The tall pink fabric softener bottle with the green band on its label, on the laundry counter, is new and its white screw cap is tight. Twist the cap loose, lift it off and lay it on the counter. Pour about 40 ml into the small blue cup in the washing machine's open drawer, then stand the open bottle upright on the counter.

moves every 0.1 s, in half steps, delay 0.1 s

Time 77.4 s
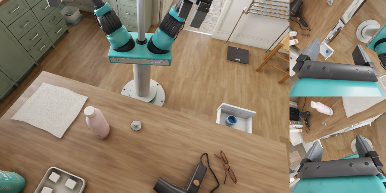C558 R418580403511580441420542543094 L537583380472591468480527594094

hold
R503504490504508496500 L496508498502502502500
R509512473511520491500 L488518497506506505500
R515522451520534484500 L479532492509510509500
R520530436524548478500 L471544491513514513500
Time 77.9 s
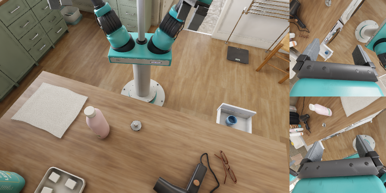C558 R420583397508584446430543557094 L534587379468591473483522596094

R525536426526560476500 L467552489514518517500
R527536420526568474500 L463556489516518522500
R526536418524572476500 L463558489516516524500
R526538416524576478495 L461558486514516525500
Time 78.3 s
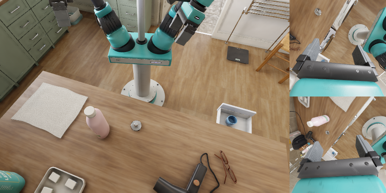C558 R426590380502592462476538589094 L526599376452587488493509599094

R525536420522578480500 L459556486512514527500
R525534422518576482492 L461556486511512529500
R525532424514578483500 L461556484511510533500
R525532426513578487494 L461554482509506533500
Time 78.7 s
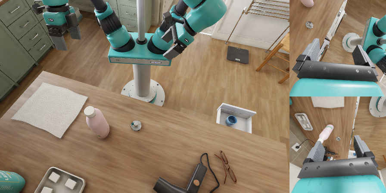C558 R432598363498597476536523591084 L517612373433574501502500600094

R523530430511578487500 L461554482507504533500
R525530430509580489494 L459554482505502535500
R522526434509580491500 L459552482505498537500
R522528434509580491495 L462554480502494538500
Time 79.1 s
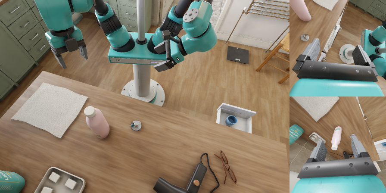C558 R437604347495599487583511555072 L508624369416554504503497600094

R520526436505580490500 L462552480501490536500
R522526438505582492496 L462552476501486536500
R519524442505582494500 L460552476501482536500
R519524442502580496500 L460550474499478534500
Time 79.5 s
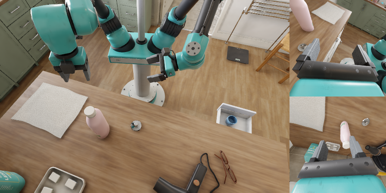C558 R441610334496600495600504497063 L500635364405529495494496600094

R517522445502580496500 L462550474497472530500
R519522448502580496500 L463552470496466526500
R517520449500580496500 L463550468496460520500
R517518451500580496500 L463550466497454514500
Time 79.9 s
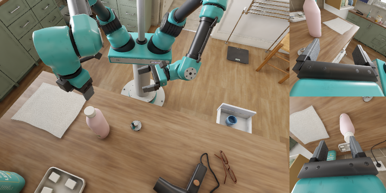C558 R446615322497600499580502440063 L491646357405510470470496595094

R514516457500576496500 L469546469495454506500
R514516461500568496500 L474540474496458498500
R511510471500554498500 L482530480497468494500
R508508479500538498500 L487520485499478494500
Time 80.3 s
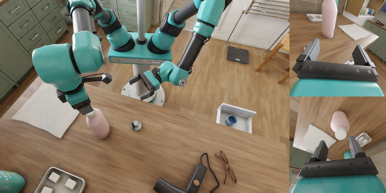C558 R448618314499600501540501408063 L486655351418509443443498582094

R505504488498522498500 L493510493500486496500
L496504498500494498500
hold
hold
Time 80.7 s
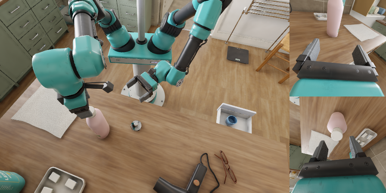C558 R449618312500600500531500405063 L485657350422510438438500578094

R500502500
R500516502
R500530504500500500496
R500542504
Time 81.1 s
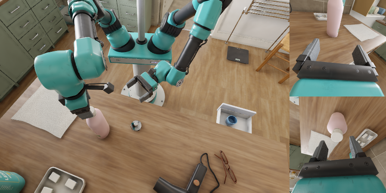C558 R449622313500600500531500405060 L485656350422510438438500578094

R500550504500500500496
R500544502
R500530500
R500514500
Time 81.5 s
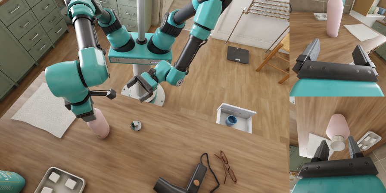C558 R449631313500600500531500405056 L485656350422510438438500578094

hold
hold
R500500500500500500460
R500500500500500500460
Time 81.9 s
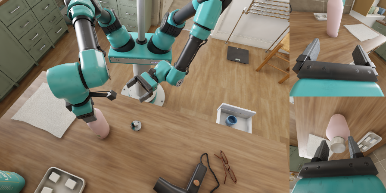C558 R449631313500600500531500405051 L485656350422510438438500578094

R500500500500500500460
R500500500500500500460
R500500500500500500490
R500500500500500500490
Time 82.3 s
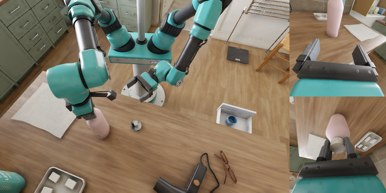C558 R449631313500600500531500405037 L485656350422510438438500578094

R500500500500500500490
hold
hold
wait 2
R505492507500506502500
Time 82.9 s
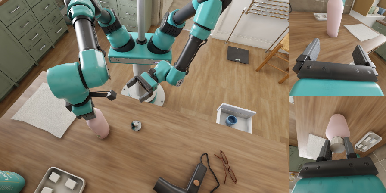C558 R449631313500600500531500405036 L485656350422510438438500578094

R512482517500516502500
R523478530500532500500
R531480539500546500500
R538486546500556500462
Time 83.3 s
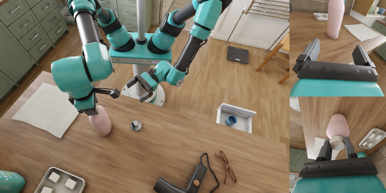C558 R454627319499600500509500400038 L485656350422510438438500578094

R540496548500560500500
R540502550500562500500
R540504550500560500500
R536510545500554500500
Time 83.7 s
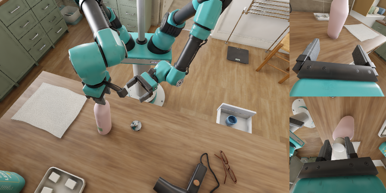C558 R462627330499600500463500407039 L485656350422510438438500578094

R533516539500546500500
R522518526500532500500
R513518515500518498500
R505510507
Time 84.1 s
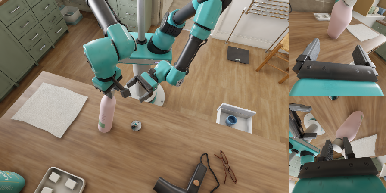C558 R467630336500600500441500419024 L485656350422510438438500578094

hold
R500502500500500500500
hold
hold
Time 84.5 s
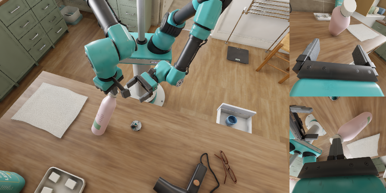C558 R468631337500600500440500420000 L485656350422510438438500578094

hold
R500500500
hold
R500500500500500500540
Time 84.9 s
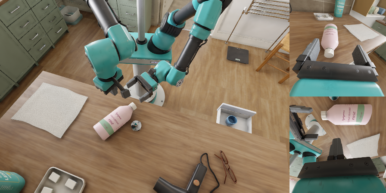C558 R468632337500600500440500420000 L485656350422510438438500578094

R506504503500496502540 L512500503
R515510509499490506540 L531500509
R525518516499482508540 L555500515
R532526521499476512540 L572500521
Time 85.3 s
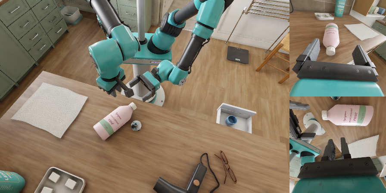C558 R470634339497600499447498415029 L491656352422510438438500578094

R536532521501472514536 L586500526
R538534522501468516500 L596500527
R538534522499466516500 L602500527
R536532521499466516500 L602500527
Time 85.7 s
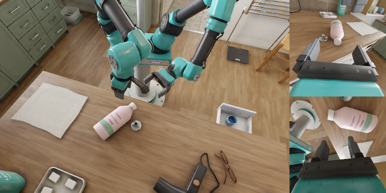C558 R479641343485599497468492405064 L512656358422510438438500578094

R530532519500466518500 L600502527
R529532517500466518500 L598502527
R527532515499468516500 L592500525
R523530512499468516500 L582500522
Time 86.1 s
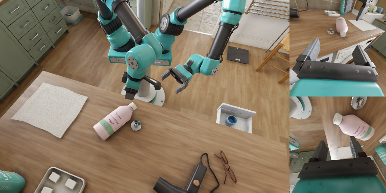C558 R485648347474596491495489401065 L533657364422510438438500578094

R521530510499466516500 L569500518
R517528508501466516500 L549500513
R515526507501466516500 L528500507
R512526505499468516500
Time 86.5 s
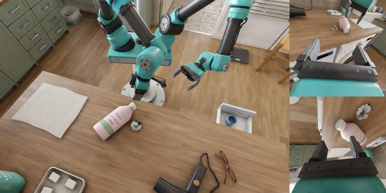C558 R489654349465592483522490403065 L545656367422510438438500578094

R510526503499468516500
R508526501499466516500 L500500500
R504526498499466516500
R502524498501466516500
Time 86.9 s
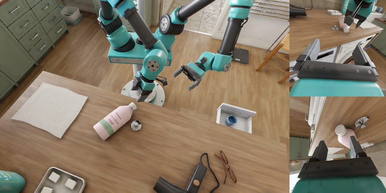C558 R491660349460587472547493412065 L545656367422510438438500578094

R500522496501470516500
R499518494499472514500
R498514496499478510500
R496512498499484508500
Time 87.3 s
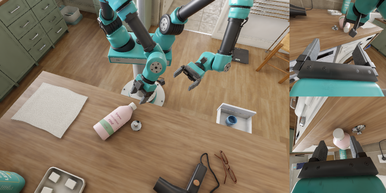C558 R491664348458583463564499423065 L545657367422510438438500578094

R498508498500492504500
hold
hold
R498502498
R493514493
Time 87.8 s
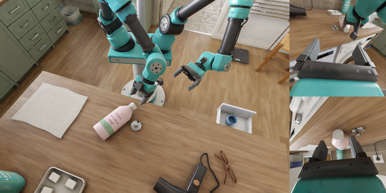C558 R490665348457582462567500426065 L545657367422510438438500578094

R485528487498498502496
R478540480498498504500
R474548476496498504494
R478540480
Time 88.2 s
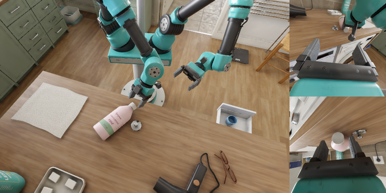C558 R487672345456581460568500426056 L545657367422510438438500578094

R487526489
R493512493
hold
R500500500
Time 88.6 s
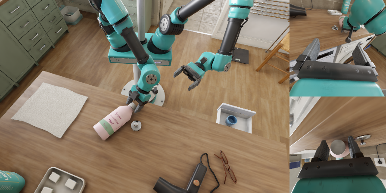C558 R484677342456580459568500427056 L545657367422510438438500578094

R500500500500500500460
R500500500500500500460
R500500500500500500460
R500500500500500500460
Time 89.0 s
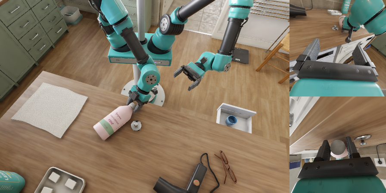C558 R484677342456580459568500427038 L545657367422510438438500578094

hold
hold
hold
hold
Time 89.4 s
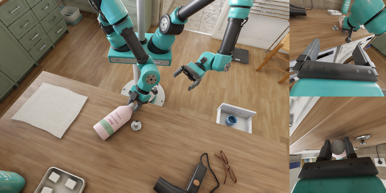C558 R484677342456580459568500427037 L545657367422510438438500578094

R498494500498504496500
R494486497499510490500
R490474495500514482500
R486466495498518478500
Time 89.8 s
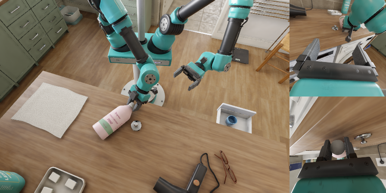C558 R483675342459582461565496424037 L545657367422510438438500578094

R484462495496520474500
R487458493496520474500
R487456493496522474500
R489454493496522474500
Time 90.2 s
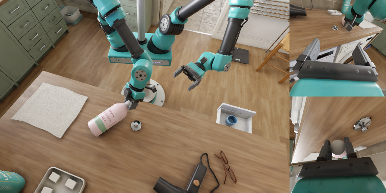C558 R480667340471589465550483415037 L545657367422510438438500578094

R486454495496520474500
R486454495494520473500
R487452493494522473500
R489452493496522476500
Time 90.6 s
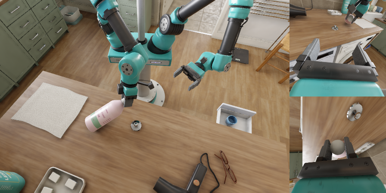C558 R477657339487593467530472409037 L545657367422510438438500578094

R491454493496520476500
R491454493494520475500
R488456495494520475500
R488458495496520476500
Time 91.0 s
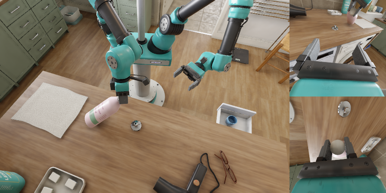C558 R476647338502594466508466406037 L545657367422510438438500578094

R488460495496522476500
R491460493496522476500
R490464495496520476500
R492466495496520476500 L498500500
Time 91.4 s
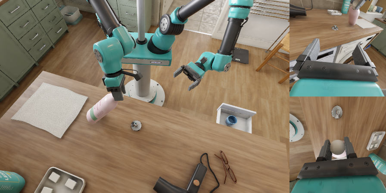C558 R473639337517591463485465407037 L545657367422510438438500578094

R492468495496522474500 L482500500
R492470495496522474500 L464498501500498500500
R490474495496520476500 L444496501500496500500
R492476497496520476500 L428496501500494500500
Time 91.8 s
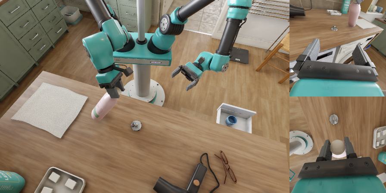C558 R472633336530585458463470412037 L539656367423510437437500578094

R492480497496520474500 L416496498500494500500
R494482497496520474500 L410496496500494500500
R494488495498522474500 L408498492500492500500
R494490497498522474500 L409498490500492500500
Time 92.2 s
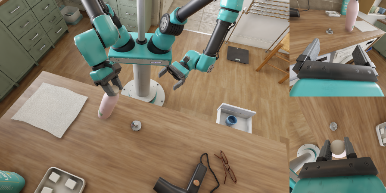C558 R471629335541577450444478420037 L520655366426511434433500574094

R494492497496522474500 L407498485500492502500
R494496497496520476500 L411498480500492502500
R496500498498518476500 L410500474500492500500
R498502500498514480500 L417500468500492500500
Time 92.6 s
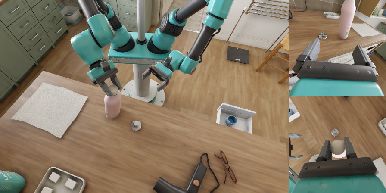C558 R470628334547567442428491431037 L500655362430511429429499570094

R498502500497512486500 L423502467500492500500
R498502500499508490500 L435502466498492500500
R498502500501504494500 L454502472498494500500
R498500500500502496500 L470502479500496500500
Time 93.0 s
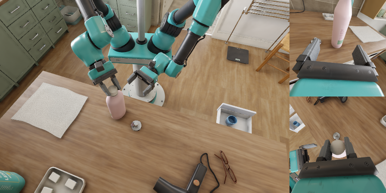C558 R469629334549561438422498437037 L484656355434511425425500566094

R500500502500502498500 L485500489
hold
hold
hold
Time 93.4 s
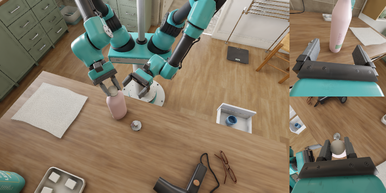C558 R469629334549560437422499438037 L482656353435511424424500565094

hold
R500502500500500498526
hold
hold
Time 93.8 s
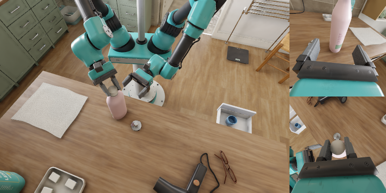C558 R469629334550560437422500438041 L482656353435511424424500565094

hold
hold
hold
hold
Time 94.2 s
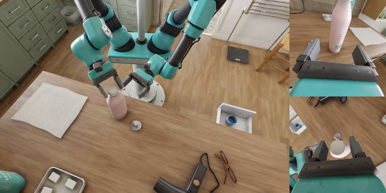C558 R469629334550560437422500438063 L482656353435511424424500565094

hold
hold
hold
R500500500500500502500
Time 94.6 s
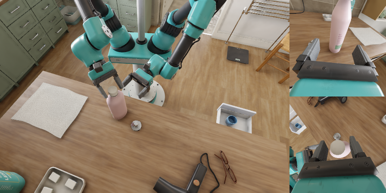C558 R469629334550560437422500438063 L482656353435511424424500565094

R500498500504498504500
R500494502509496509500
R500492502515494515500
R500490502518494520500
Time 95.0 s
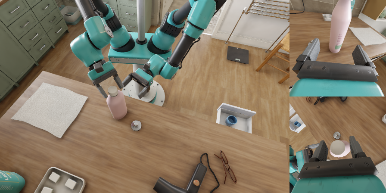C558 R469628334548565441423499436063 L482656353435511424424500565094

R498488502520494522500
R498486504522492522500 L498502498
R498488502522492522500 L485504487
R498488502524492524500 L473506471
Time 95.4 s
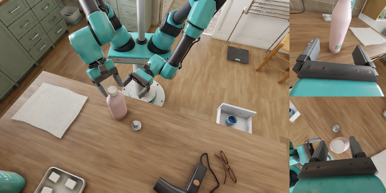C558 R469626335539581455427497432063 L481656353435511424424500565094

R498486504524492524500 L458508456500498500500
R498486504522492524500 L453510445500498500492
R496486502522492522500 L449510443
R498488502524490522500 L451508443500498500491
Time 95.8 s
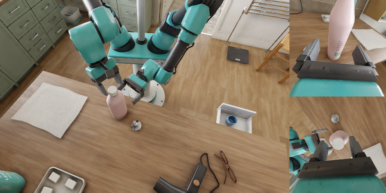C558 R468623336525593472432496427063 L472658342436511424424500565088

R498488502524490524500 L460506456
R500488502524492524500 L475504470500500500460
R500490502520494520500 L487502485500500500460
R498490502516494518500 L496502496500500500460
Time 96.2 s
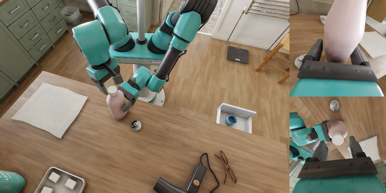C558 R468620336510599491437499422063 L464659334436511424423500564070

R500492502515494515500 L500500500500500500460
R500496500511496511500 L500500500500500500490
L500500500500500500490
L500500500500500500490
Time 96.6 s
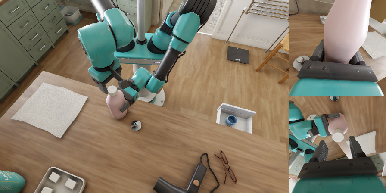C558 R468619337500600500440500420063 L464659334436511424423500564062

hold
hold
hold
hold
